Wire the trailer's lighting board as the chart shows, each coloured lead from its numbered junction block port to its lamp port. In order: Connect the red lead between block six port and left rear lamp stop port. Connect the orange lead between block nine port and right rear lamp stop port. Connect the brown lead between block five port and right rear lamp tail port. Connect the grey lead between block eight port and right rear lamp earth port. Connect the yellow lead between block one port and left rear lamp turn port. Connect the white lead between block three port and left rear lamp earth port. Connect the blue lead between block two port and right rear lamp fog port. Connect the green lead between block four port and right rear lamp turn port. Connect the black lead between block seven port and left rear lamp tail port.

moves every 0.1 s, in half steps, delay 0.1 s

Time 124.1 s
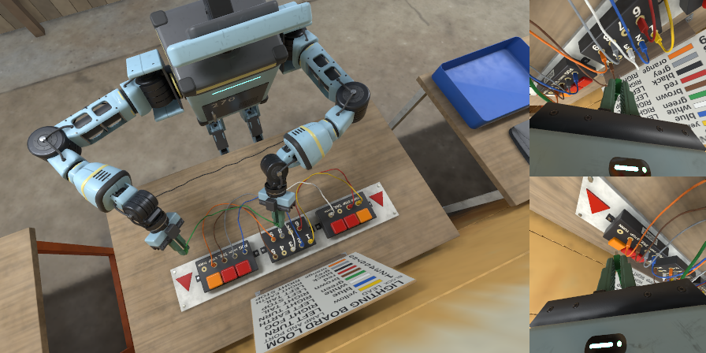C571 R434713256545573448539537585011e345662326 L510713276508573432588462471011e562661365

R526514461519518473500 L523516436491482533500
R525524463522516475500 L518526440498482534500
R525536465526516481500 L514536449505484533500
R519548472528514486500 L511550461508488530500
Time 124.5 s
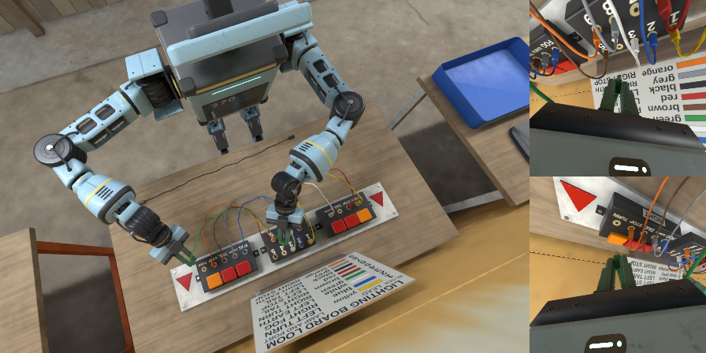C571 R439718248551573455554514583011e351662319 L513718263499573432598486484011e559670363

R514554478524510491500e537506471 L509558471511490525500e478534490
R509552484516506494500e530504478 L506554483508492517500
R503540493e517510488 L503542493
R500526500 L501526498
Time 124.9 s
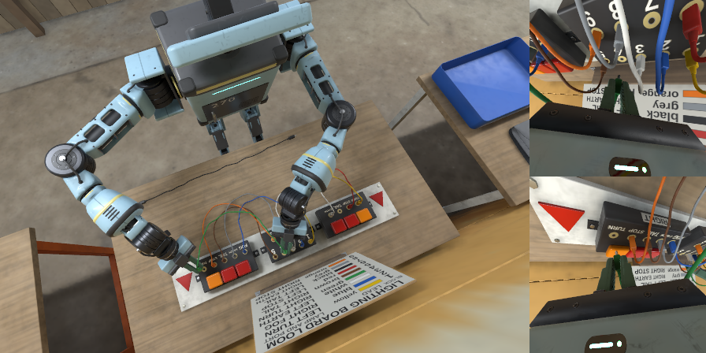C571 R442729244553576462559500581011e358664315 L514730259493576435599500489011e555677362

R499512502
L502500501
hold
hold
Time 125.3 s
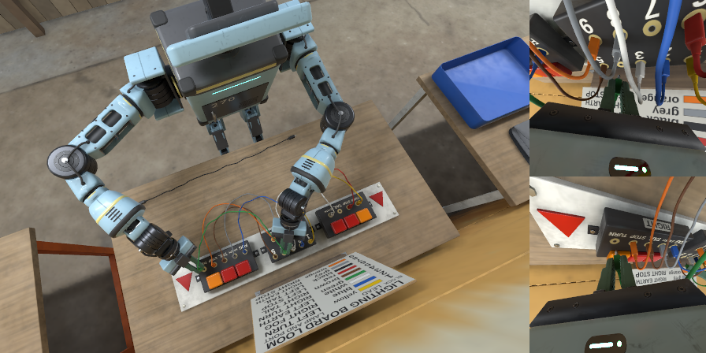C571 R442731245553576461559500581011e358665314 L514731259493576435599499489011e555678362

R500510500 L500510500
R500518500 L499520502
R500520500 L499522502
R500516500 L500518500
